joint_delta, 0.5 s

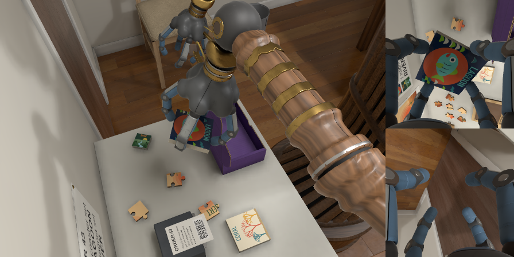R joints 64 76 -95 130 53 -86 70, 635 -257 164, 42 -1 -91, 90 -8 42, 88, tips 0 -59 179, 49 0 179, 0 49 179, -49 0 179. L joints 56 94 -79 128 -98 89 -50, 619 206 322, 32 -1 -95, -50 -85 -16, 97, tips 0 58 178, 58 0 179, 0 -59 178, -58 0 178. Torso joints 325. Base. Camera 631 643 902, -1 -60 -80, -99 11 -6

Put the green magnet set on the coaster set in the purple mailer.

R365543495384545541332471t500514499i493500499m500493499r507500499 L441527544592582524662485t500493498i488500497m500512497r512500497 B500500500
